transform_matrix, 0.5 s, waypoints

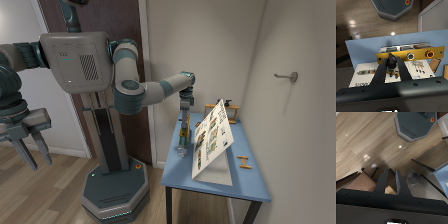R 582 -58 1066, 0 0 -100, -36 93 1, 26. L 303 507 942, 0 0 -100, -93 38 0, 32. Base. Camera 1012 246 1431, -85 20 -48, 23 97 -1
right matrix: -0.934 -0.357 -0.002 0.582 -0.357 0.934 0.005 -0.058 0.000 0.005 -1.000 1.066; gripper: 0.026
left matrix: -0.377 -0.926 0.000 0.303 -0.926 0.377 -0.002 0.507 0.001 -0.001 -1.000 0.942; gripper: 0.032
base: 0.000 0.000 0.000

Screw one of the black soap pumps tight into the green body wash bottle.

left matrix: -0.377 -0.926 0.000 0.303 -0.926 0.377 -0.002 0.507 0.001 -0.001 -1.000 0.930; gripper: 0.022
